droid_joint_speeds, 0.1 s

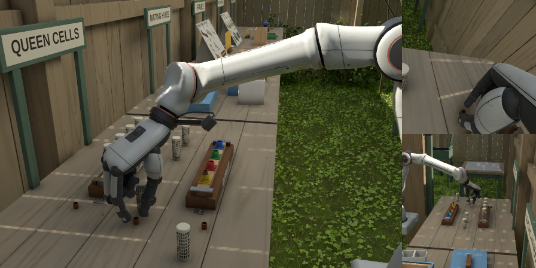R joints 5 13 95 23 61 -87, 661 74 31, 3 3 -100, 69 73 4, 6, tips 21 47 177, 22 86 178, 9 62 105, -14 57 94, -30 56 85. Torso joints 301. Camera 365 719 471, 21 -91 -36, -97 -23 0

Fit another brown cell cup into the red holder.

[0.01, 0.01, 0.06, 0.09, -0.08, -0.07, 0.96, 0.000, 0.000, 0.000, 0.000, 0.000, 0.000, 0.000, 0.000, 0.000, 0.000, 0.000, 0.000, 0.000, 0.000, 0.000, 0.000]
